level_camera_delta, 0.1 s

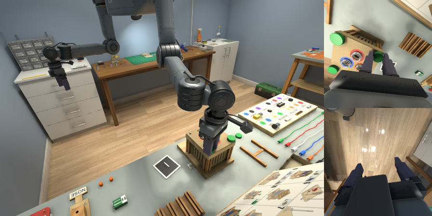R -650 391 912, 0 100 0, -76 0 65, 94. L 148 422 380, 0 100 0, -71 0 -70, 29. Base. Camera 565, -3 54 84, 100 5 0

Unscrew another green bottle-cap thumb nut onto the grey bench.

R500500500 L501497500500501500490 B500500500
